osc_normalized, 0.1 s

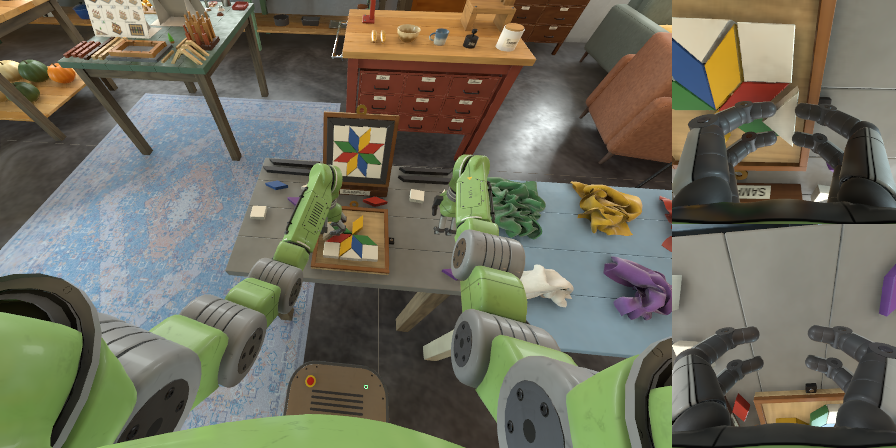R 631 -310 65, 0 0 -100, -100 4 0, 48, tips 19 -32 131, 18 32 131, -18 31 130, -18 -32 130. L 581 76 47, 0 0 -100, 1 100 0, 18, tips 18 18 131, 18 -16 131, -18 -15 131, -18 17 131. Base. Camera 106 5 802, 55 5 -83, 9 -100 0

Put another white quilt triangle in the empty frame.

[0.000, 0.000, 0.000, 0.000, 0.000, 0.000, 0.24, 0.000, 0.000, 0.000, 0.000, 0.000, 0.000, 0.000, 0.000, 0.000, 0.000, 0.000, 0.000, 0.001, -0.005, -0.023, 0.001, 0.000, 0.014, 0.95, 0.000, 0.000, 0.000, 0.000, 0.000, 0.000, 0.000, 0.000, 0.000, 0.000, 0.000, 0.000, 0.000, 0.000, 0.000]
